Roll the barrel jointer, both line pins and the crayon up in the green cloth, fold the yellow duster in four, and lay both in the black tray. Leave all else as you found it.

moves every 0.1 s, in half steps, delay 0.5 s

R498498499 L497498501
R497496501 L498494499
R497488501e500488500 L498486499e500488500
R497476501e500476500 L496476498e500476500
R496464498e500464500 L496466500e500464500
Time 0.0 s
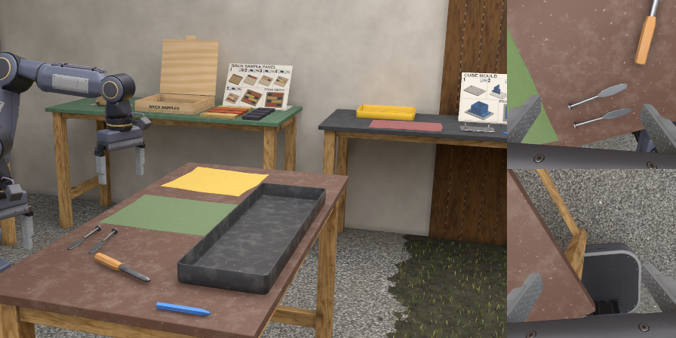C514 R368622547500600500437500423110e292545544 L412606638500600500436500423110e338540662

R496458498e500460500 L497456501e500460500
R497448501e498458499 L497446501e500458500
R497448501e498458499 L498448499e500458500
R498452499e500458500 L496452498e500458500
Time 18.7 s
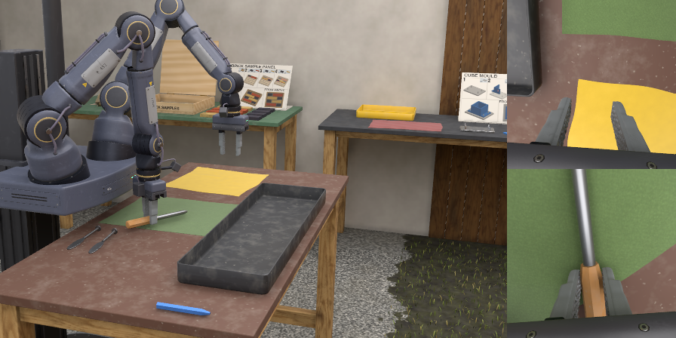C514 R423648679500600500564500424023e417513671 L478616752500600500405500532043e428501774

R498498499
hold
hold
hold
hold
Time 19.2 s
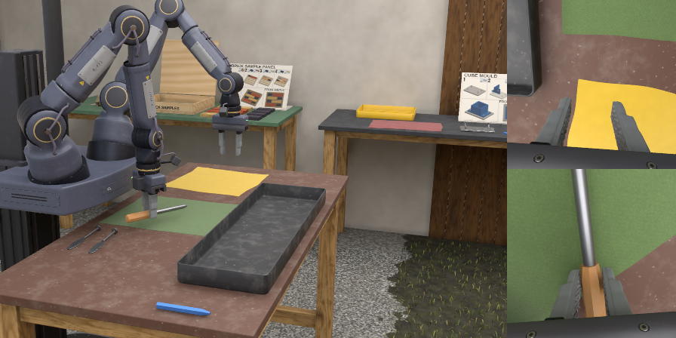C514 R422645679500600500564500424023e414509667 L478616752500600500405500532043e428500774

R496498498
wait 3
R508498515500484500500
R520496531500468500500
R525496538500460500500
R524496540500460500500
R522498539500462500500
R523498537501462498500
R522506534503466499500
R519516533500472500500
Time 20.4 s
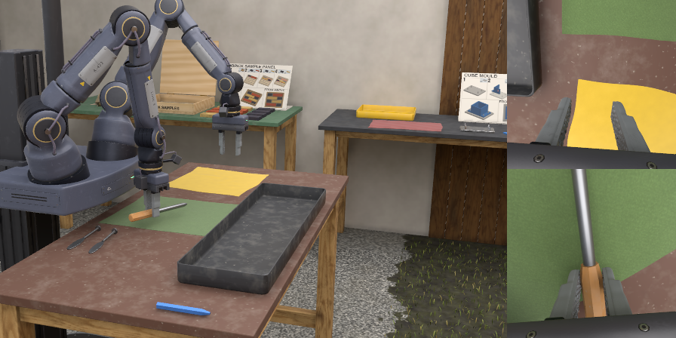C514 R425645682500600500573500431023e415510666 L478616752500600500405500532043e428500774

R513528523500484500500
R507534513500494500510
R503522504501500498509
hold
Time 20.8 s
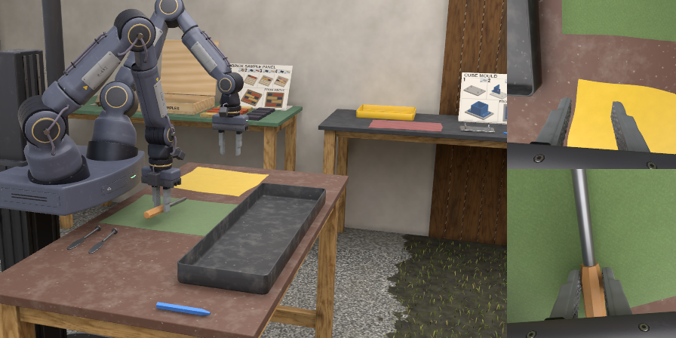C514 R430644690500600500588500452023e419513664 L478616752500600500405500532043e428500774

hold
R496498498500500500500
hold
hold
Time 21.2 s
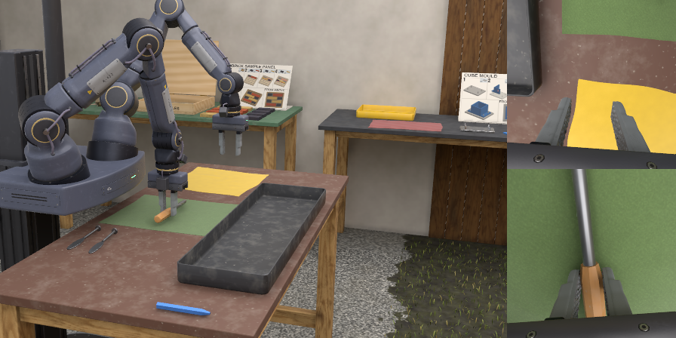C514 R434650696500600500595500468023e423519667 L478616752500600500405500532043e428500774

R498500499
hold
hold
hold
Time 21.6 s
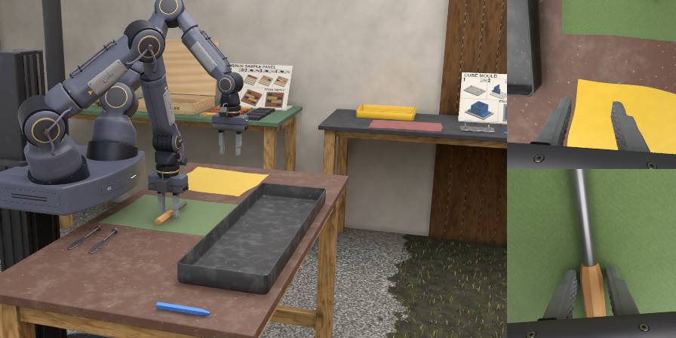C514 R434651696500600500595500468032e423520668 L478616752500600500405500532043e428500774

R498452499
R498406495500504500500
R501394476500516500500
R506412451500526500503
R511442420500532500500
R515478399500532500505
R516494389500532500500
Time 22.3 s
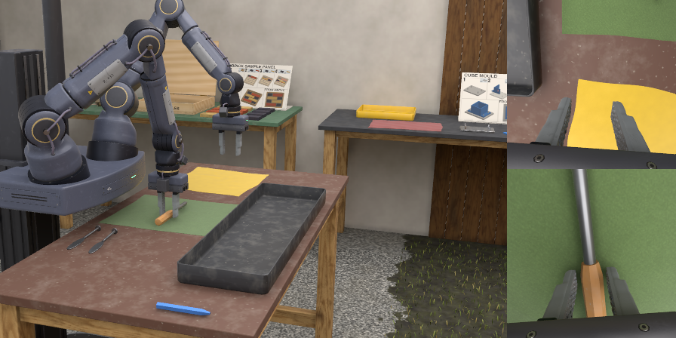C514 R434648696500600500595500468032e422517666 L478616752500600500405500532043e428500774

R517498387500532500500
R516500389500532500500
R516500389500532500503
R517498387500532500500
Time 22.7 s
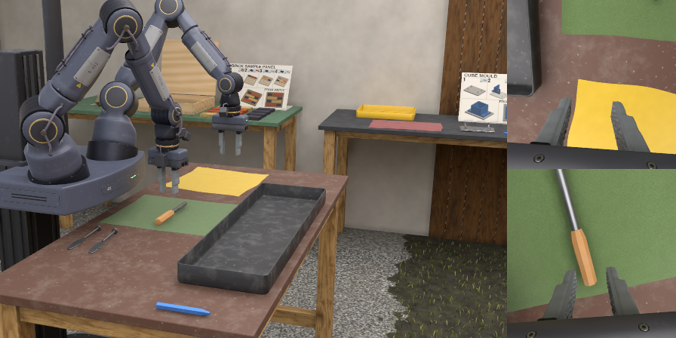C514 R436629687501600500588499453034e411505650 L478616752500600500405500532043e428500774

R518498389500530500500
R519500388498532499500
R517500391498532499503
R518498389500532500500
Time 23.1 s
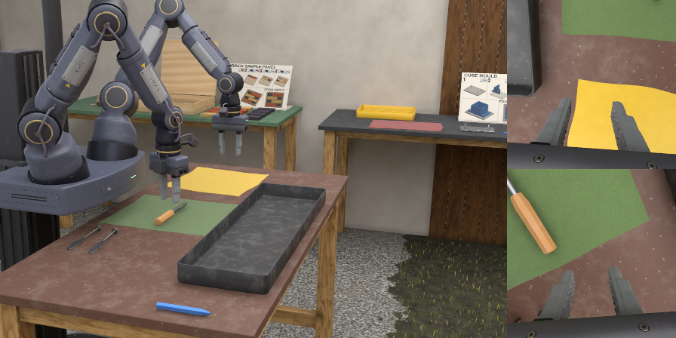C514 R439629666500600500576500436037e407504635 L478616752500600500405500532043e428500774

R517498387500532500500
R517500391498530499500
R517500391497530501503
R517498391500532500500
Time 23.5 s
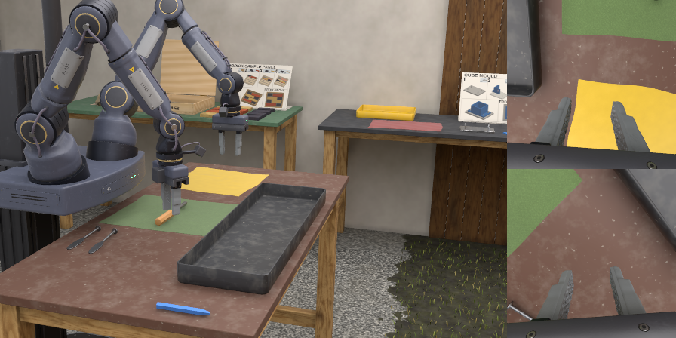C514 R443629639500600500557500417040e402505623 L478616752500600500405500532043e428500774

R518498389500532500500
R517498391498532499500
R517500391498532499500
R518498389500530500500
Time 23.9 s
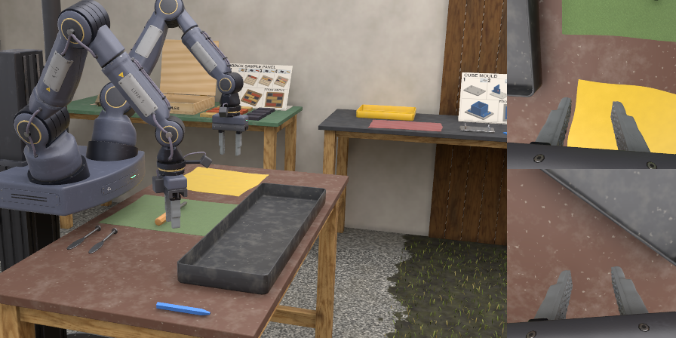C514 R447629615501600500535500406043e399508613 L478615752500600500405500532043e428500774

R518500389500530500500
R517500391498532499500
R518498389498532499500
R517498391498532499500
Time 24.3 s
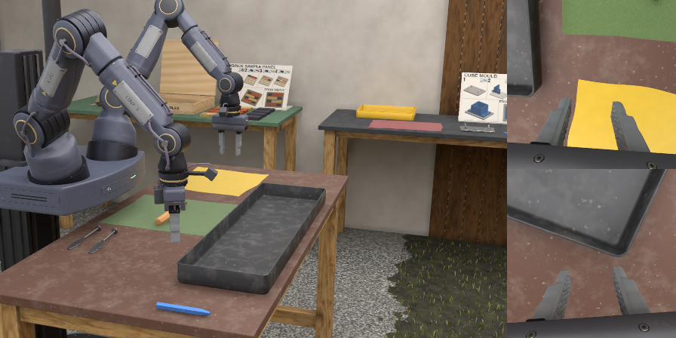C514 R451629591500600500512500401046e399514606 L478615752500600500405500532043e428500774

R515498399498530499500
R510498438498518499500
hold
R500496500
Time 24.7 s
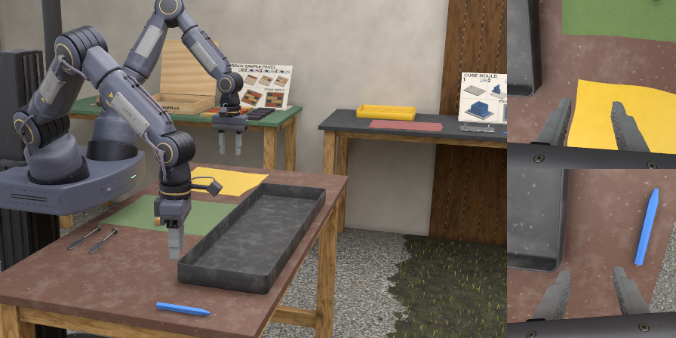C514 R455629567500600500489500401046e401523598 L478615752500600500405500532043e428500774

hold
R499504502
R502536501
R502570501500498500500
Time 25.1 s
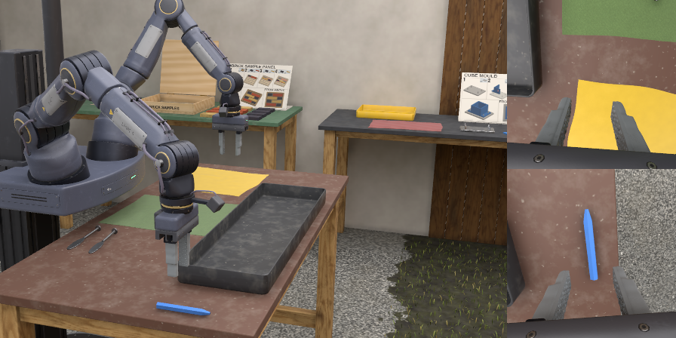C514 R458629547500600500469500405046e405535592 L478615752500600500405500532043e428500774

R504582500
R504576500501498498500
R504562500
R500546500
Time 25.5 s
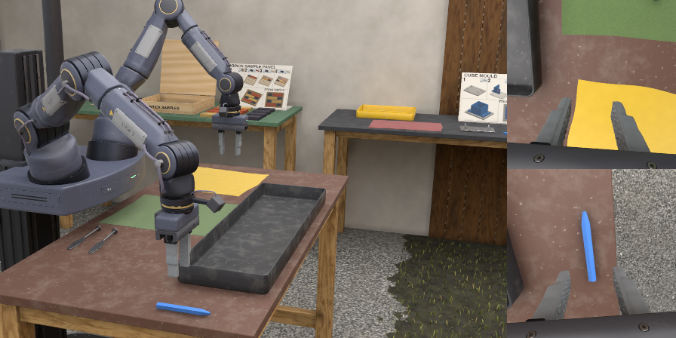C514 R459629547500600499469499405046e405535592 L478615752500600500405500532043e428500774

R500528500
R499516502
R499508502
R499508502500500500460
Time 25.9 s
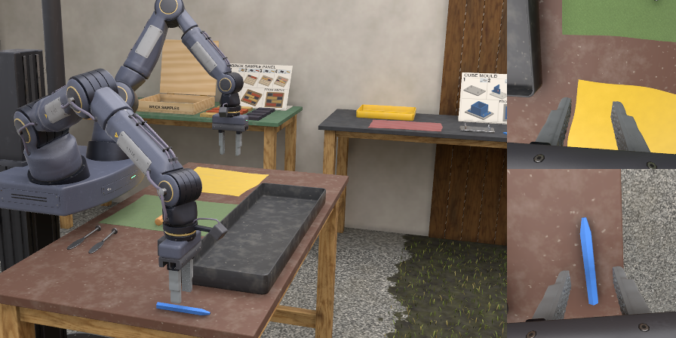C514 R460645547500600500470500405046e408545590 L478615752500600500405500532043e428500774

R499508502500500500460
R499508502500500500460
hold
R497508501500500500461
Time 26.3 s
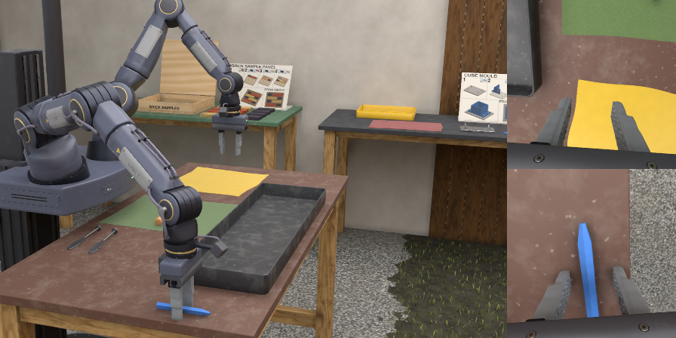C514 R460652546500600500470500404046e409550589 L478615752500600500405500532043e428500774

hold
hold
hold
hold
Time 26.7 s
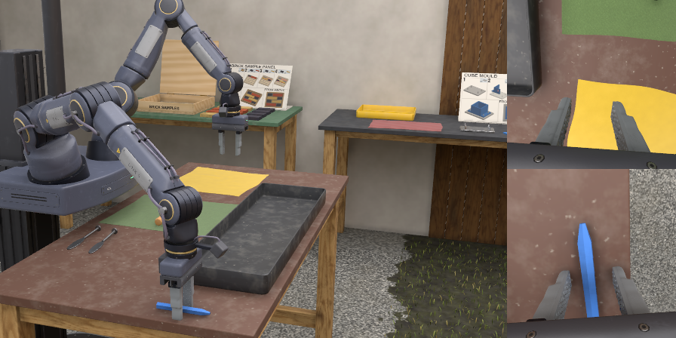C514 R460652547500600500470500405039e410551589 L478616752500600500405500532043e428500774

hold
R496462503
R496416507500498500500
R496392525498490499500
R494404551500482500500
R492438579502474501500
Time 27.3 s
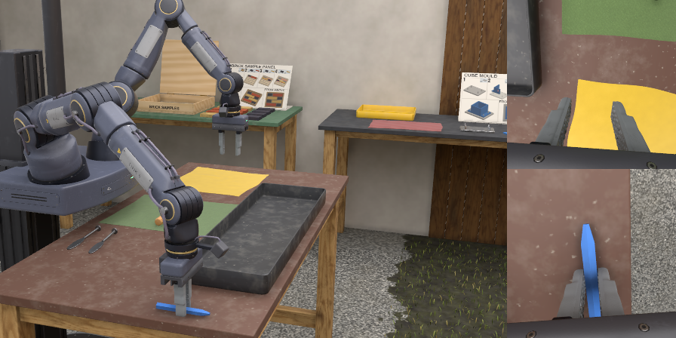C514 R460652547500600500470500405014e410551589 L478616752500600500405500532043e428500774

R490468601502470501500e480434530
R489490612500468500500e484444530
R489496612500468500500e492456532
R489500614500468500500e496462534
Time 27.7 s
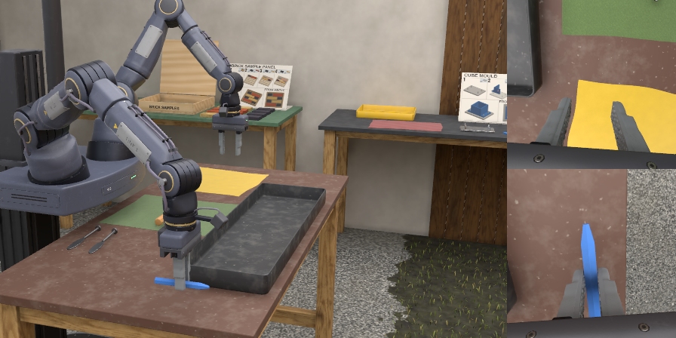C514 R460636550501600499475499403014e407539591 L478615752500600500405500532043e428500774

R489500612500468500500
R489500612502468501500
R489500612502468501500
R489500614500468500500
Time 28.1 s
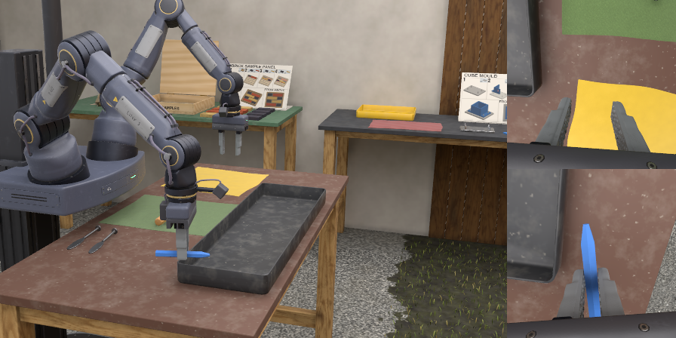C514 R458630571501600500497500400014e402524598 L478615752500600500405500532043e428500774

R489500612500468500500
R489500614500468500500
R489500612500468500500
R489500612502468501500
